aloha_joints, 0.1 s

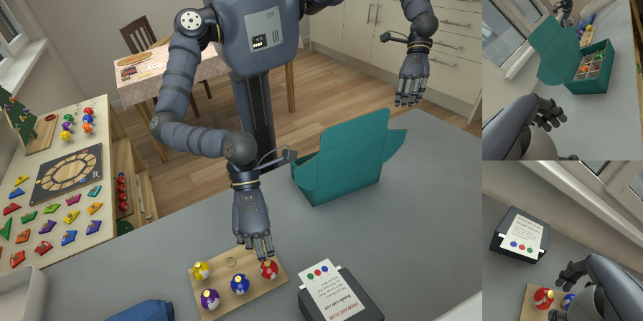R joints 47 36 -43 84 24 -74 49, 671 -292 872, 6 -1 -100, 95 -31 6, 32, tips 15 23 125, 24 70 125, 7 70 125, -10 40 66, -21 39 59. L joints 27 91 -48 119 112 -30 -42, 424 313 906, 11 -13 -98, -63 76 -17, 50, tips 15 -14 124, 22 -80 125, 4 -79 125, -13 -80 121, -28 -82 109. Torso joints 685. Base. Camera 997 -373 1410, -74 17 -65, 36 92 -17
[0.465, 1.591, -0.836, 2.074, 1.953, -0.518, -0.741, 0.53, 0.015, -0.014, 0.124, 0.022, -0.080, 0.125, 0.004, -0.079, 0.125, -0.013, -0.080, 0.121, -0.028, -0.082, 0.109, 0.823, 0.626, -0.748, 1.458, 0.422, -1.292, 0.853, 0.34, 0.015, 0.023, 0.125, 0.024, 0.070, 0.125, 0.007, 0.070, 0.125, -0.010, 0.040, 0.066, -0.021, 0.039, 0.059, 0.685, 0.000, 0.000, 0.000]

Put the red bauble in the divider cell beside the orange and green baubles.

[0.465, 1.593, -0.836, 2.074, 1.955, -0.518, -0.742, 0.53, 0.015, -0.014, 0.124, 0.021, -0.080, 0.125, 0.004, -0.079, 0.125, -0.013, -0.080, 0.121, -0.028, -0.082, 0.109, 0.843, 0.593, -0.754, 1.348, 0.409, -1.217, 0.818, 0.34, 0.014, 0.023, 0.125, 0.024, 0.070, 0.125, 0.007, 0.070, 0.125, -0.010, 0.040, 0.065, -0.021, 0.039, 0.059, 0.685, 0.000, 0.000, 0.000]
